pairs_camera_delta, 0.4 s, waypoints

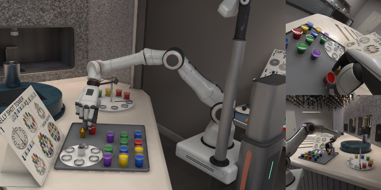R -259 148 1533, -6 94 33, -15 32 -94, 29, tips 21 32 176, 21 102 178, 9 61 105, -14 57 94, -31 56 85. Camera 719, 6 -94 -33

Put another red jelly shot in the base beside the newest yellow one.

position x=+0 y=+8 z=+3 rotation rx=+0.0 ry=+0.0 rz=+0.1 grip=-10 thumb thumb_x=+0 thumb_y=+5 thumb_z=+0 index index_x=+0 index_y=-9 index_z=+0 middle middle_x=+0 middle_y=+0 middle_z=+0 ring ring_x=+0 ring_y=+0 ring_z=+0 little little_x=+0 little_y=+0 little_z=+0
